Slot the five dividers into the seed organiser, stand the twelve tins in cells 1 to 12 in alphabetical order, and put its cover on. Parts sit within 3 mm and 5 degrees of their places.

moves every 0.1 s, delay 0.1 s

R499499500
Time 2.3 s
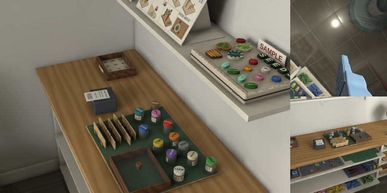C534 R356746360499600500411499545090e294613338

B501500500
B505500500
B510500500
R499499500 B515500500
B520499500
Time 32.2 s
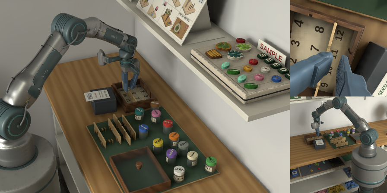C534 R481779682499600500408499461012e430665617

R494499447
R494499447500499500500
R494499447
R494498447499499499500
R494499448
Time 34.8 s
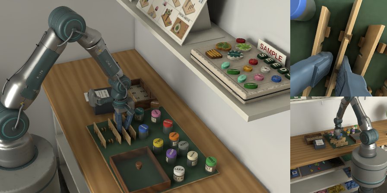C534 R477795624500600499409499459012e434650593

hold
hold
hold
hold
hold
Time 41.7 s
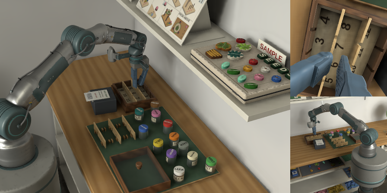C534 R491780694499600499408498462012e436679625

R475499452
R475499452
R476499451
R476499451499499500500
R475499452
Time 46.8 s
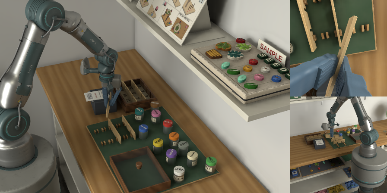C534 R463773643499600499400499508004e416640593

R512498539501519499500
R512498539501518499500
R512499539501518500500
R512499539501519500500
R512499539501519500500
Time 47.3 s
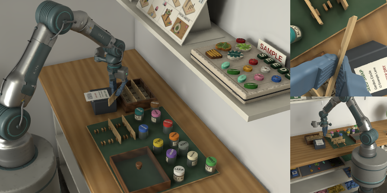C534 R469773664499600499409500542004e421649605

R512498538501519499500
R512498538501518499500
R512498538501518499500
R513499539502519500500
R512499539502519500500
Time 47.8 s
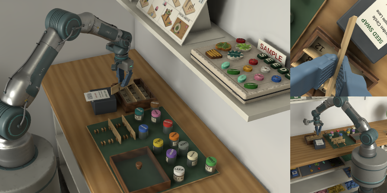C534 R476773685499600499429500570004e426661617

R512499538501519499500
R511500535500518499500
R510502532501518500500
R508506527501514500500
R506510521501510499500
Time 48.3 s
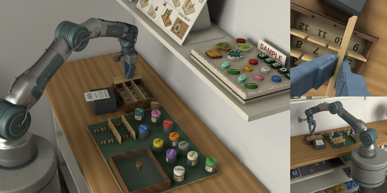C534 R483774704498600500457499590004e431678628

R504513513501505499500
R502512507
R500507502
hold
hold
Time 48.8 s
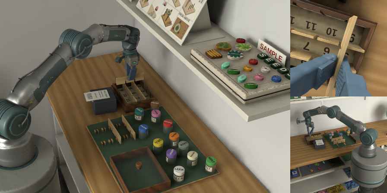C534 R484780710499600501462499593004e433689633

hold
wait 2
R499499498
hold
R499498498
hold
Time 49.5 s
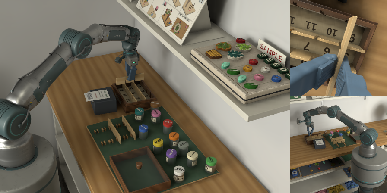C534 R484780709499600501462499593004e433689633

hold
hold
R499503499499500503500
R499507498498500505500
R500510498498500504500
R499508498
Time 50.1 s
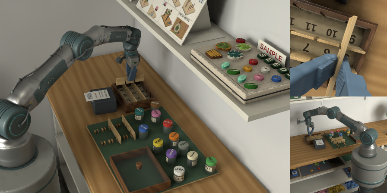C534 R484782709496600499462499593004e434693633

R498507499
R498505499
R499504499
R500503499500500500500
R500503499501500499500
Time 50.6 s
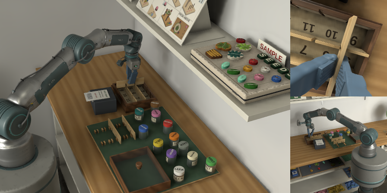C534 R484786709494600498462499593004e435696634

R499504499501500497500
R499504499501500497500
R498504499501500497500
R499504499
R499504499
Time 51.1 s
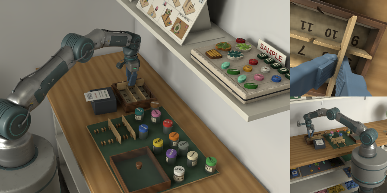C534 R485788709498600500462499592004e434694634

R499507499
R499509499
R499509498
R499507499
hold
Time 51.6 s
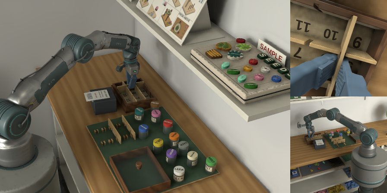C534 R485793709499600500462499592004e434695634

hold
R499500499500500500510
R499500499500500499506
hold
R499499498500500500500
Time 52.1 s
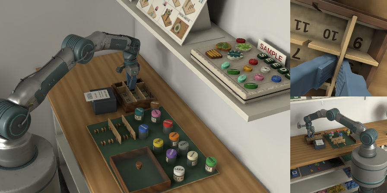C534 R485794709499600500462499592009e434696635

R499497499
R498492499
R498485500
R498471499
R498464496500499500500
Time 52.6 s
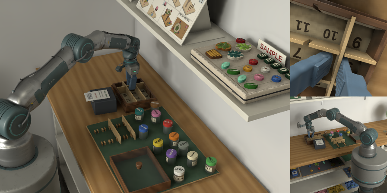C534 R484791709499600500462499592012e434694634

R497467487500494500500
R495478477500489500500
R493489469500484500500
R492495464500482500500
R492499462500481500500
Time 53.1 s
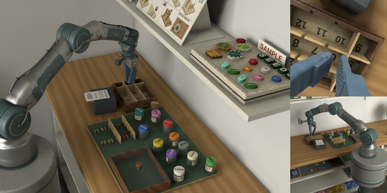C534 R483779701499600501449499586012e431679628

R492499462499481500500
R492499462499481500500
R492498462499481500500
R493498462499481500500
R492499463499481500500
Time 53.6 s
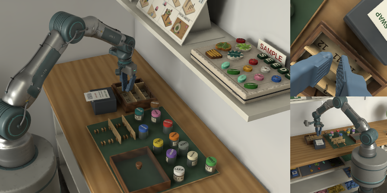C534 R479779681499600500422499563012e429663617

R492499463499481500500
R492499462499481500500
R492498462499481500500
R492498462499481500500
R492499462499481500500
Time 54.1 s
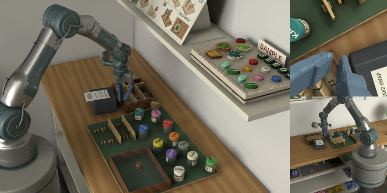C534 R476778662500600500405500532012e426653607

R492499462499481500500
R492499462500481500500
R492499462499481500500
R492499462499482500500
R492499463499482500500
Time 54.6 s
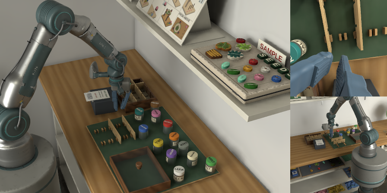C534 R472778642500600500400500497012e423645596

R492499465499481500500
R493501468499481500500
R494504472499484500500
R495507477499488500500
R496510484499493500500
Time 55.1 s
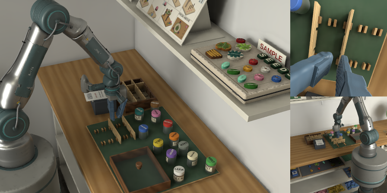C534 R469779624501600500407501465012e421640587

R497511491
R498507496
hold
R499498499
hold
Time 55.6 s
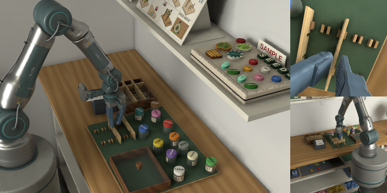C534 R468784620500600499409500459012e423641587

R499499500
R499504500
R498510501
R498517500
R499521500
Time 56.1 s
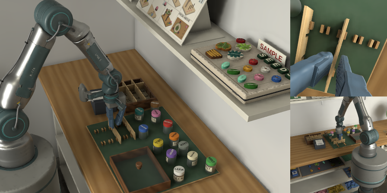C534 R468786620500600499409500459012e424642588

R501518500
R501512501
R500505500
hold
hold
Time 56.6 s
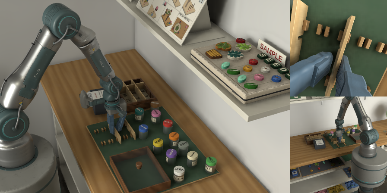C534 R469794620500600499409500459012e429647592

R499499500500500500488
R499499500
hold
hold
hold
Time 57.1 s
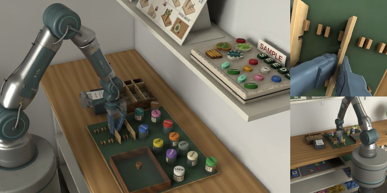C534 R469794620500600499409500459004e430647592

hold
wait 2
R498492499
R498484499
R498472499
R499463500
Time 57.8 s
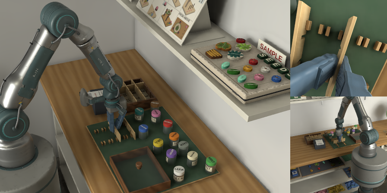C534 R468790620500600499409500459004e428645591

R500459504500501500500
R501462508500503500500
R503474516500509500500
R505487523500515500500
R507496528500518500500
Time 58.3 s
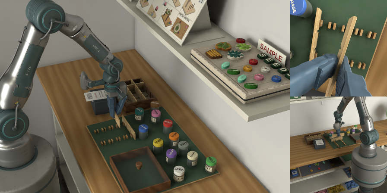C534 R470773625500600499405500467004e418638585

R508498530500519500500
R508498531501519500500
R507499531501519500500
R507499531501518500500
R507499531501518500500
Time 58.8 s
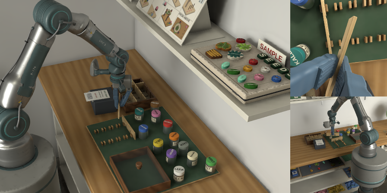C534 R474773641499600498400499502004e422643593

R507498531501519500500
R507498531501519499500
R507498531501518499500
R507499531501518500500
R508499531501519500500
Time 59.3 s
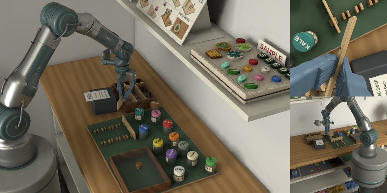C534 R479773658499600499406500535004e425650602

R507499531500519500500
R507498531500518499500
R507498531501518499500
R507498531501519499500
R508499530501519500500
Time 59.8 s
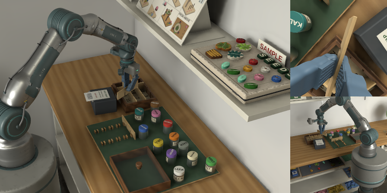C534 R483773675499600499424500565004e429659612

R508499530501519500500
R507499530501518500500
R506500528501518499500
R506502524500518499500
R505506521500515499500
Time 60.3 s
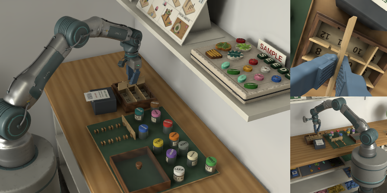C534 R487774690498600499451500587004e432670621

R504510518501510500500
R502512512501505500500
R501512506
R500507502
hold
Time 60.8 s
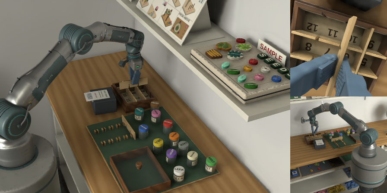C534 R489780698498600500462500593004e435681626

hold
hold
R499503499499500503500
R499507500498499505500
R499509500
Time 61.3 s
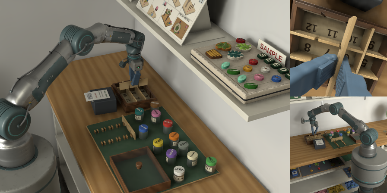C534 R489781698496600499462499593004e435682627

R499508500500500501500
R498507499
R499506499
R500504500
R500502500
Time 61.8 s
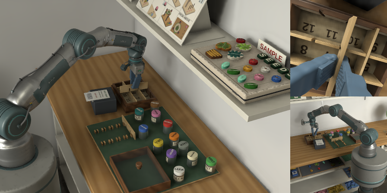C534 R489785698494600498462499592004e437687628

R499503499501500498500
R499504499501500497500
R499504499501500497500
R498503499501500497500
R498504499
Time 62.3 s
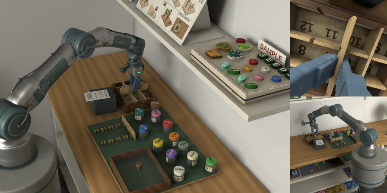C534 R489788698497600500462499592004e437686628

R499505499
R499507499
R499509499
R499509499
R499507499
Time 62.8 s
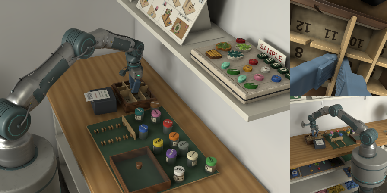C534 R489792698498600500462499592004e437687629

hold
R499500499
hold
hold
R499500499500500499510
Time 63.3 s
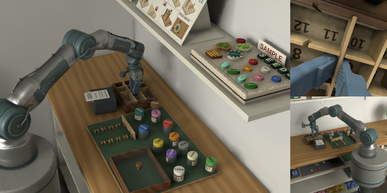C534 R489794698498600500462499592004e437688629

R499500499500500499506
hold
hold
R499495500
R498489500
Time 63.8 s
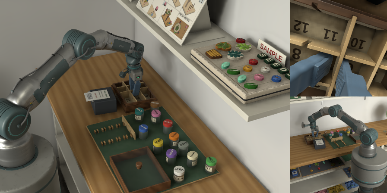C534 R489794698499600500462500592012e437688629

R498478500
R498466499
R498463494500497500500
R498472486500491500500
R498484478500486500500
